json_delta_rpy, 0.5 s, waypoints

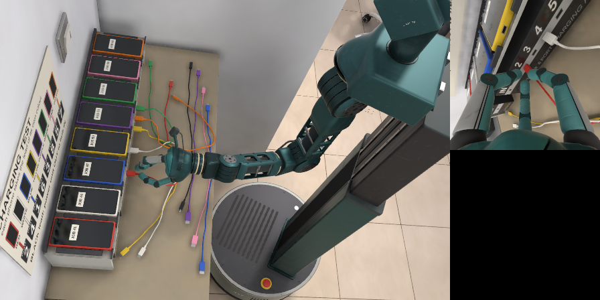R 474 266 87, 78 33 -53, -49 -21 -85, 13, tips 0 -15 152, 13 7 152, -12 7 152. Base. Camera 205 733 1228, 7 -49 -87, -89 -41 17

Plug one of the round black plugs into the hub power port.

{"arm": {"position": {"x": -40.3, "y": 10.6, "z": 9.6}, "rotation": {"roll": -1.0, "pitch": -6.9, "yaw": 19.8}, "grip": 0.13, "thumb": {"thumb_x": 0.0, "thumb_y": -3.0, "thumb_z": 0.0}, "index": {"index_x": 2.0, "index_y": 1.0, "index_z": 0.0}, "middle": {"middle_x": -3.0, "middle_y": 2.0, "middle_z": 0.0}}, "base": {"forward": -0.1, "left": 0.0, "turn_left": 0.0}}
